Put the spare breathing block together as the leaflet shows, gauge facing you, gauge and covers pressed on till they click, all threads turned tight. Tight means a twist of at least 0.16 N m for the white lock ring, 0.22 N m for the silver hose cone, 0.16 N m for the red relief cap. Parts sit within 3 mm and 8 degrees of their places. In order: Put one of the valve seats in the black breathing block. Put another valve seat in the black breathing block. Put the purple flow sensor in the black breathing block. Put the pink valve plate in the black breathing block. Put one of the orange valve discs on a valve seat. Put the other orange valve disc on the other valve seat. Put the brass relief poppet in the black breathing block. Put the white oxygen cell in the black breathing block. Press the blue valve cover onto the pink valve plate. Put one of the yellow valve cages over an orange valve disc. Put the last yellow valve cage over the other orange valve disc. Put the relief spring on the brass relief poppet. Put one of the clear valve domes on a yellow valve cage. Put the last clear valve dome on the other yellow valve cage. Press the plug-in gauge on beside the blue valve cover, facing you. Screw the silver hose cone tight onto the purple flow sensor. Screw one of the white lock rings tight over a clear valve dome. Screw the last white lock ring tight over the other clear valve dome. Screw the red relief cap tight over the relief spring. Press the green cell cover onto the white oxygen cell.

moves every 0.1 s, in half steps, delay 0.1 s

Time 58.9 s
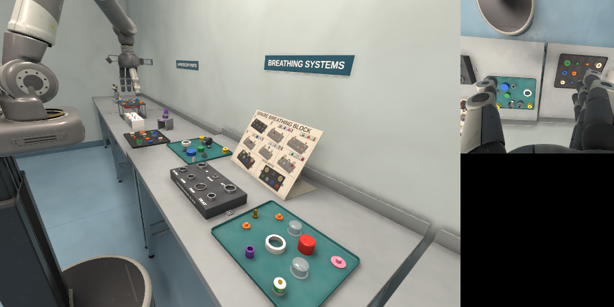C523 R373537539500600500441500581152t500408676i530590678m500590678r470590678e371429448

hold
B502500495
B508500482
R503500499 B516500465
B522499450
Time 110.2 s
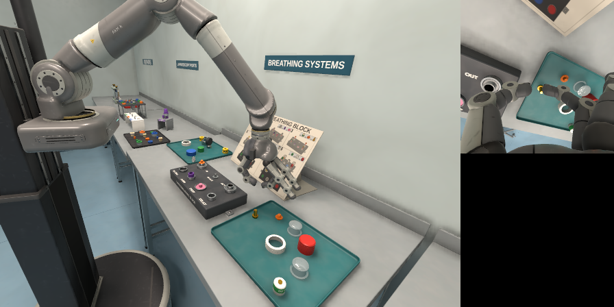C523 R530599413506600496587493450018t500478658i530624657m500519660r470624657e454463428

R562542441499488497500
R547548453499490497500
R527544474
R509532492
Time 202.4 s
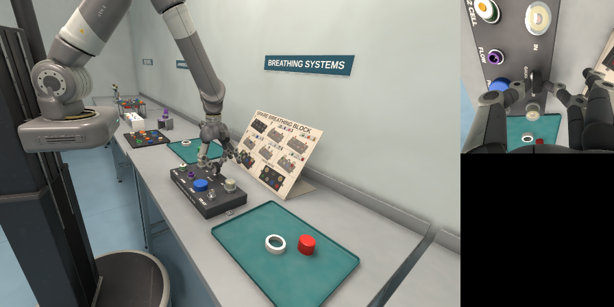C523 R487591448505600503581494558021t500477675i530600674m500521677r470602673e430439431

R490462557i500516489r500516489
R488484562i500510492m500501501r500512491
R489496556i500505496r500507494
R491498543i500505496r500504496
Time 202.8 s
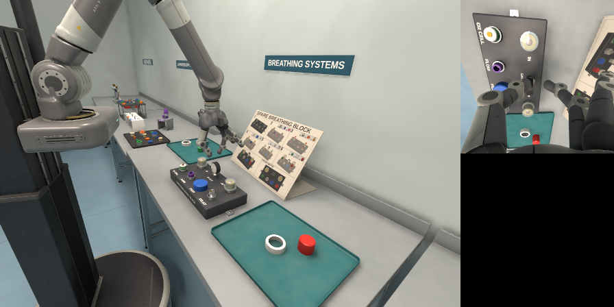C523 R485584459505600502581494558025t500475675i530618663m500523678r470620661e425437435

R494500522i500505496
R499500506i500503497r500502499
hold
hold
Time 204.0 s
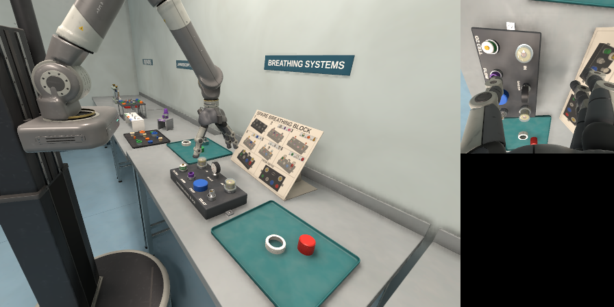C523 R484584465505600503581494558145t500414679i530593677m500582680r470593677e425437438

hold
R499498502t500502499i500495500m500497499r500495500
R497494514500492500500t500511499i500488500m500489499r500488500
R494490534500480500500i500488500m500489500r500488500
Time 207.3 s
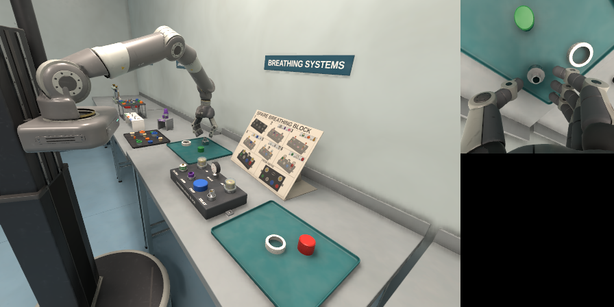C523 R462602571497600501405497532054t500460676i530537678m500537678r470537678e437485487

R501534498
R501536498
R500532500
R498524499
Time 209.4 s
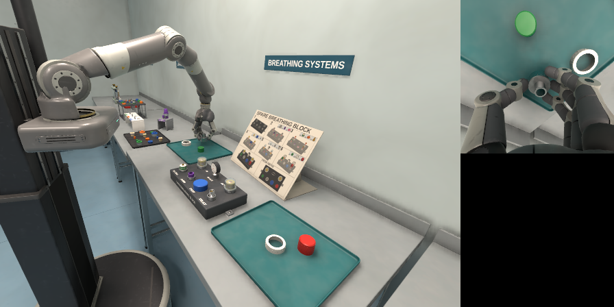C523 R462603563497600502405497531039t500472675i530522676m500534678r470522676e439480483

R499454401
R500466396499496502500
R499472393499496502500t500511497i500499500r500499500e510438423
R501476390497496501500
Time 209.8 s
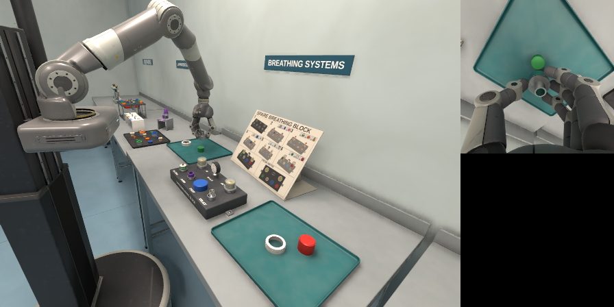C523 R462594541497600502404497528039t500471675i530521676m500533679r470521676e441463466

R500480392497496501500
R500482392499496502500
R500484392499496502500m500483496r500499500
R501486390499496502500
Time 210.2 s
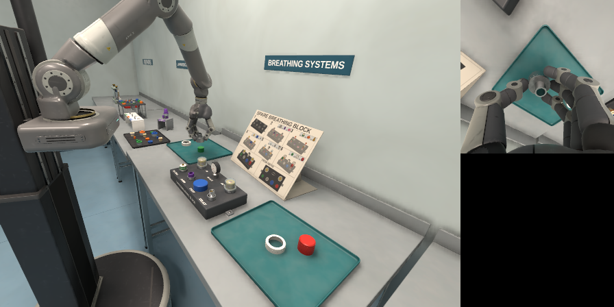C523 R462590517497600502403497525039t500472675i530520676m500534679r470520676e439452450

R500488392499496502500
R500490392497496501500
R500492392497496501500
R500492392499496502500
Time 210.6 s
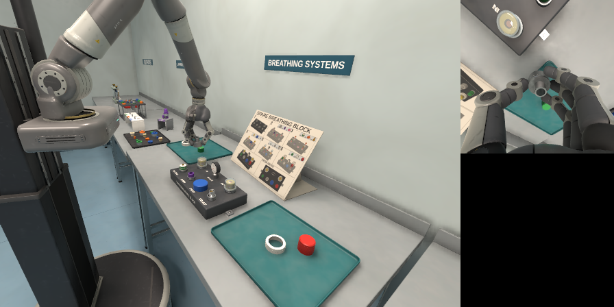C523 R462588495497600501403497522039t500472675i530520676m500534679r470520676e436445438

R501494390499496502500
R501498390500496500500
R500500392500496500500
R500502392497496501500
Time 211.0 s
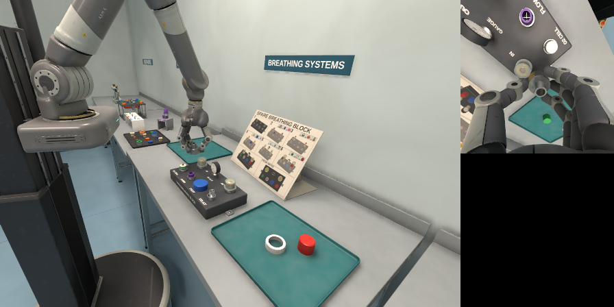C523 R463587471497600502402497519039t500472675i530520676m500534679r470519676e431439424

R501504394497496501500
R501512402500496500500
R500516415500496500500
R500522444
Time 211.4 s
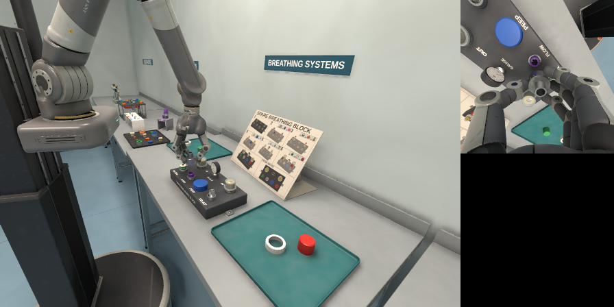C523 R463590446497600502401496515039t500472675i530520676m500534679r470519676e427437410

R501524475
R501516494
R500506500
hold
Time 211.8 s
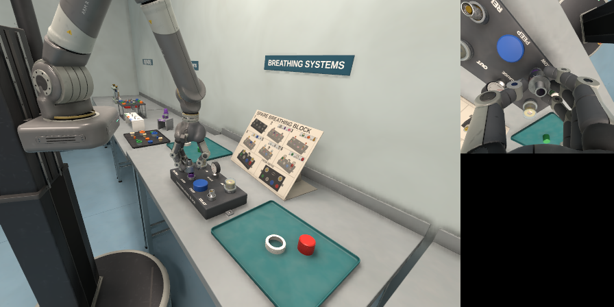C523 R463593443496600501401496515039t500472675i530520676m500534679r470519676e429438409

R500500500
hold
hold
R503502499501500503500t500510498m500482495
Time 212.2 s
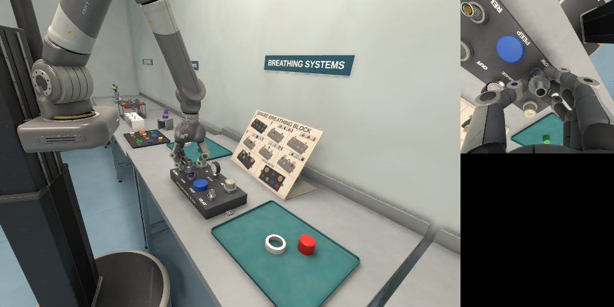C523 R463594443497600501401496515039t500472675i530520676m500534679r470519676e429439409

R507506500501500505500
R508512498500500507500
R505516499501500505500
R503518499
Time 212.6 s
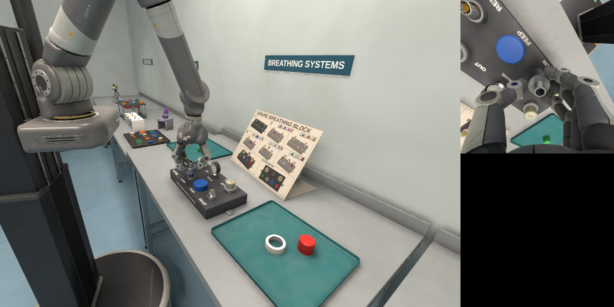C523 R464595443492600501401492515039t500471676i530520676m500533679r470519676e432441407

R500520500
R499518502
R500514500500502500500
R501508498500516500500
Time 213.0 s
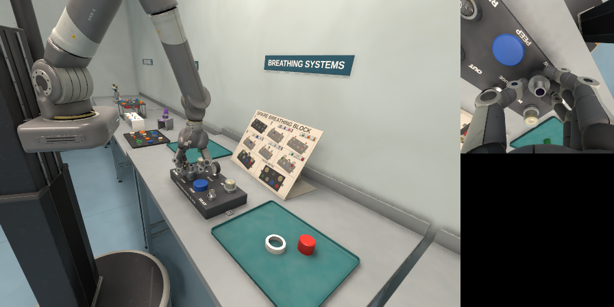C523 R464600443492600502402492515039t500471676i530520676m500533679r470519676e436444407

R501502498500536500500t500511497i500499500m500482495
R499500497500560500500m500481495
R498500496500580500500t500510497
R498500496500596500500
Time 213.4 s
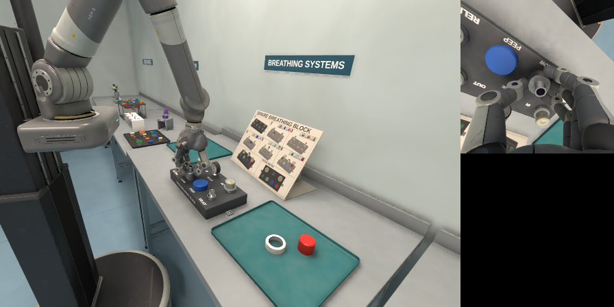C523 R464600442493600505413492548038t500472676i530519676m500534679r470519676e436444409

R497500498502608501500
R495502497502614501500
R495502497500614500500
R494500499500614500500
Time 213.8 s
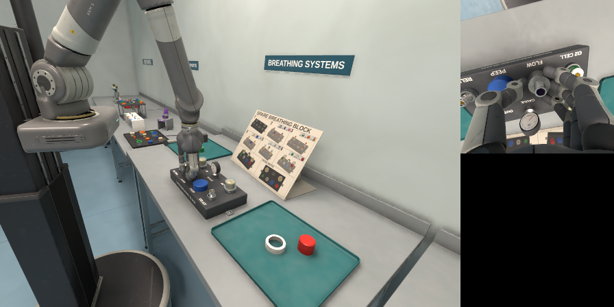C523 R463600442499600509477492597038t500472676i530519676m500533679r470519676e433440415

R493500500502614501500
R495502501502614501500
R495500501499614502500
R495500504499612502500
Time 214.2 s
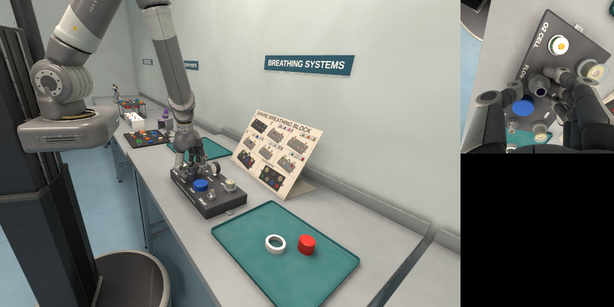C523 R462600442506600507560491580038t500472676i530519676m500534679r470519676e429438425

R495502504500612500500
R497500505500614500500
R499502506500614500500
R500502504498614499500e476512586
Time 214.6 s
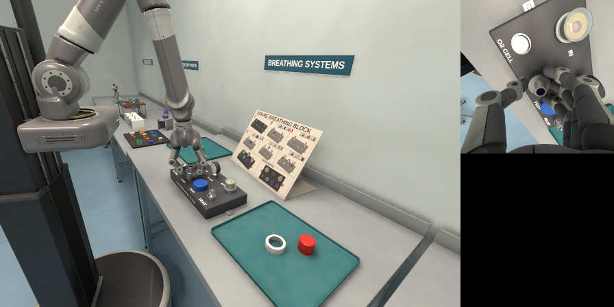C523 R462600443508600500600492505038t500472676i530519676m500533679r470519676e426438440

R500500504498614499500
R501502505500614500500
R502502504500612500500
R503500502498612499500e474534589
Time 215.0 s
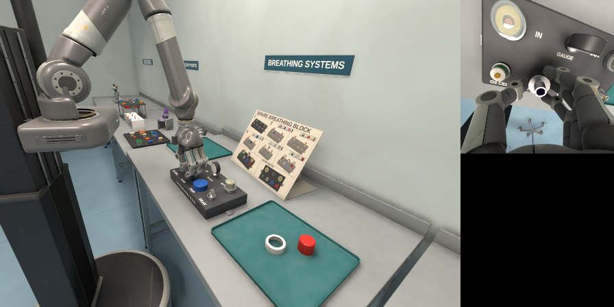C523 R462601444505600494567492426038t500472676i530519676m500533679r470519676e420441457

R503502502498614499500
R504502500500614500500
R505502499500614500500
R505502499498614499500
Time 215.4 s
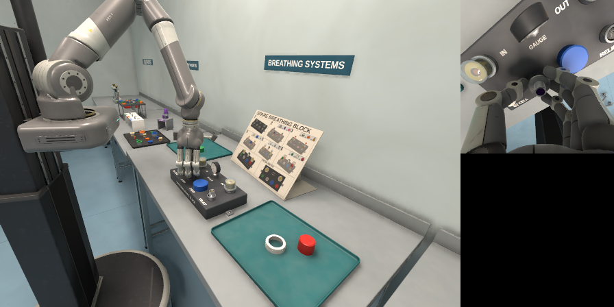C523 R463601444498600493486492401038t500472676i530519676m500533679r470519676e416449475

R504500498498612499500
R505502496500612500500
R503502495500614500500
R503500495500614500500
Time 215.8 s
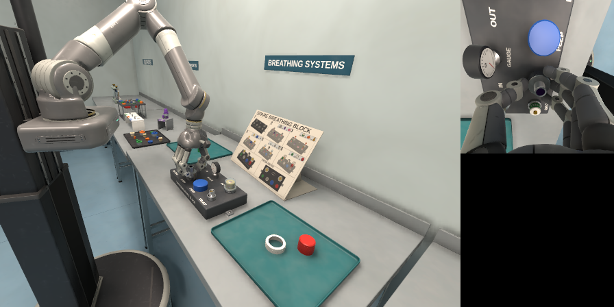C523 R464601444493600496415492448038t500472676i530519676m500533679r470519676e415458486

R501502494500610500500
R501502494502594501500
R500500496500570500500
R500500496499538502500
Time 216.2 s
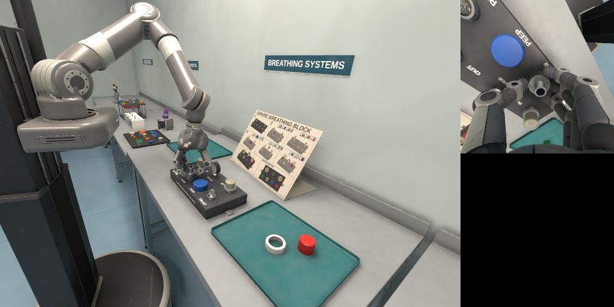C523 R464601443492600503403492521038t500472676i530519676m500533679r470519676e416466492

R499500497500512500500
hold
hold
R498498499t500507498m500486496
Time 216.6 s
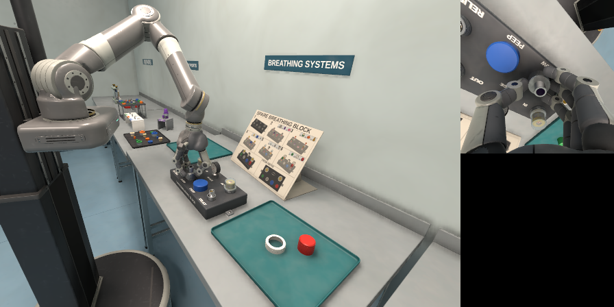C523 R464601443493600504406492532038t500472676i530519676m500533679r470519676e415468493

R498496499498498499500t500503499m500495499
R496494500498496496500t500499500i500501500m500501500r500501500
R494494499498490496500t500498500i500502500m500502500r500502500
R496492500499476497500t500497500i500504500m500503500r500504500
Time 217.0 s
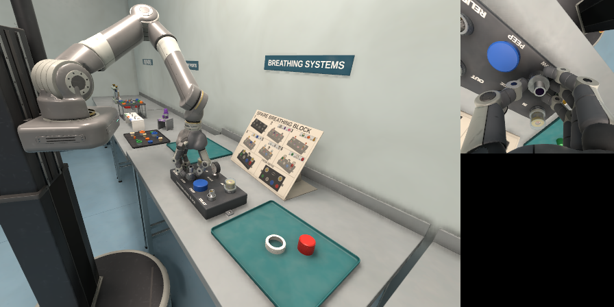C523 R464600443495600502405494530042t500469676i530520676m500534679r470520676e414468494

R495492501499460497500t500497500i500505500m500505500r500505500
R495496501499440497500t500492499i500513501m500506499r500513501
R496498502499420497500t500492499i500512501m500502499r500512501
R500500500500406500500i500510501m500498499r500510501
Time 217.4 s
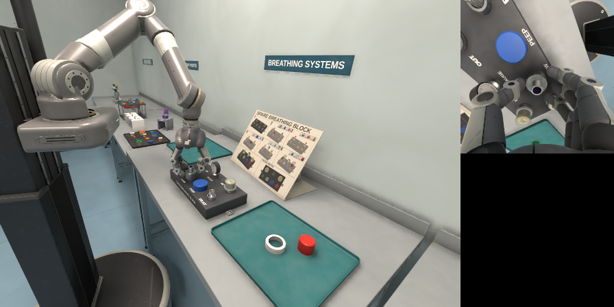C523 R463599443496600500400496493053t500463676i530529677m500539679r470529676e412463491

R501500498500396500500t500499500i500505501m500497500r500505501
R501500498500392500500i500503501
R500498500500392500500
R500498500500392500500
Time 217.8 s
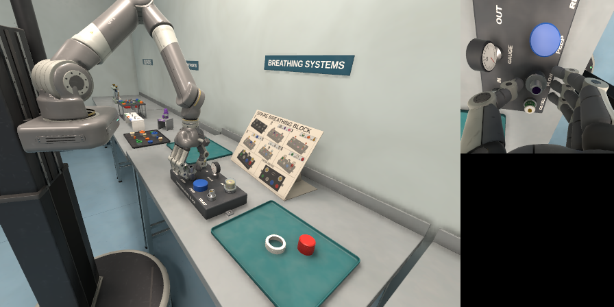C523 R463599443498600497436497424053t500461676i530536678m500537678r470536678e414454483

R500500500500392500500
R500500500500392500500
R500500500500392500500e511472449
R500500500500392500500
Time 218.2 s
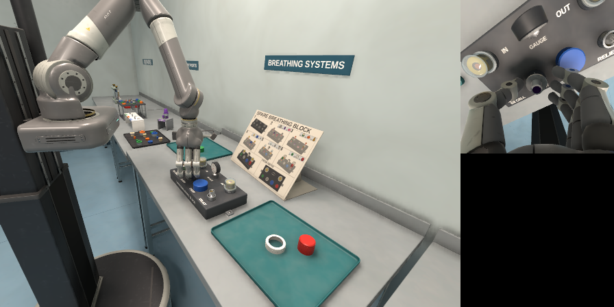C523 R463599443501600497514496401053t500461676i530536678m500537678r470536678e417446471

R500500500500392500500
R500498500500392500500
R500498500500392500500
R500500500500392500500
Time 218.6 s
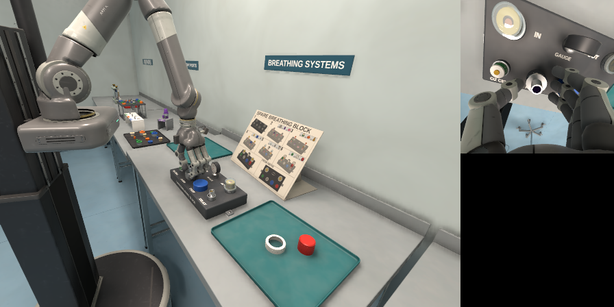C523 R463599443504600498588496453053t500461676i530536678m500537678r470536678e421440455

R500500500499392502500
R500500500501392503500
R500500500502392501500
R500500500500394500500
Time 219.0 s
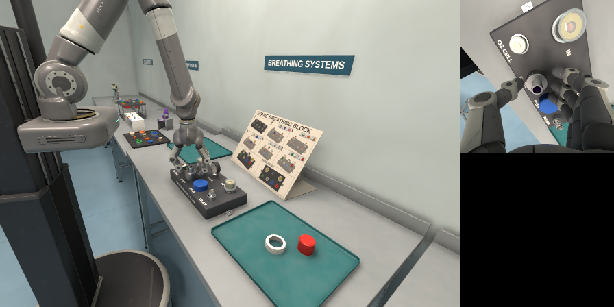C523 R463599443503600501594496535053t500461676i530536678m500537678r470536678e425438443

R500498500500394500500
R499500502500392500500
R500500500500392500500
R500500500500392500500e512502468
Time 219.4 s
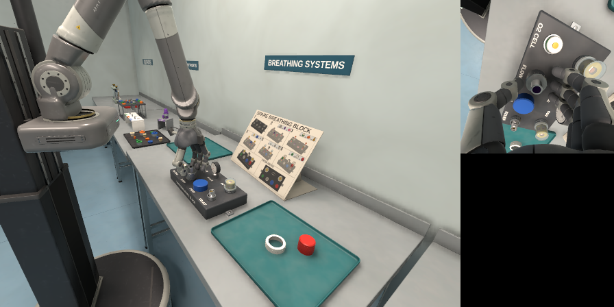C523 R463599443502600503547496588053t500461676i530536678m500537678r470536678e426437436

R500500500499392502500
R499500502499392502500
R500500500502394501500
R498500499502394501500
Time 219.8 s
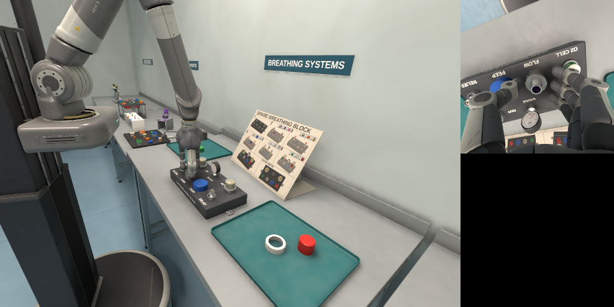C523 R463599443499600503466497594053t500461676i530536678m500537678r470536678e429438429

R498500499500392500500
R500500500500392500500
R500500500500396500500e507506479
R501500498501412498500
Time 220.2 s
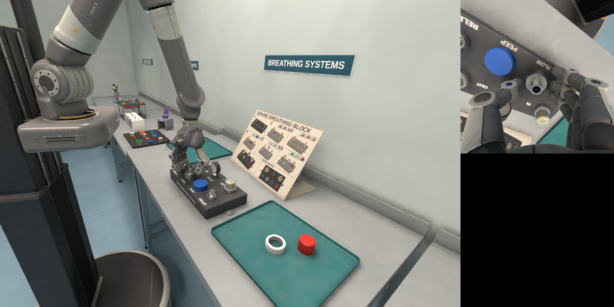C523 R463599443496600501407496538053t500461676i530536678m500537678r470536678e431439421

R500500500500432500500
R500500500500462500500
hold
R497500501500500500500
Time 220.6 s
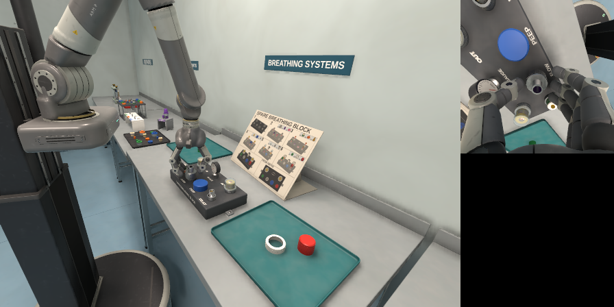C523 R463599443497600500400497496053t500461676i530536678m500537678r470536678e432440418

hold
R500500500
hold
Rt500508500i500492500m500491500r500492500
R500504500t500512500i500488500m500488500r500489500
R500506500t500512500i500488500m500488500r500489500
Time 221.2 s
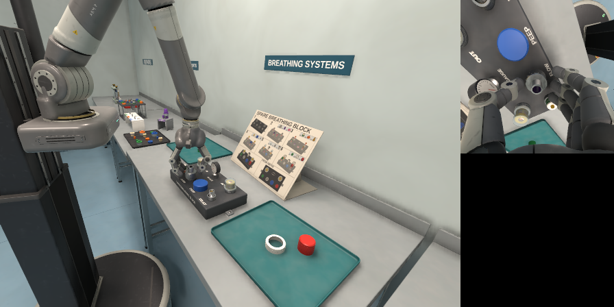C523 R463599443497600500400497496045t500464676i530532678m500533678r470532678e433440418

R500508500t500500499i500501500m500500499r500501500
R498508499500508500500t500504498i500502499m500497498r500502499
R498506499500524500500t500510497i500500499m500494498r500500499
R500502500500546500500t500513496i500496499m500493498r500496499
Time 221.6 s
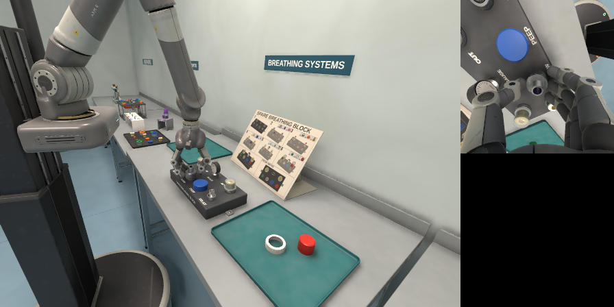C523 R463600443497600500400497499040t500467676i530528678m500530678r470528677e433441418

R500500500500568500500m500492498
R498502499500588500500t500513496i500496499m500490498r500495499
R498502499500602500500t500512497i500497499m500489498
R498500499502608501500m500488498
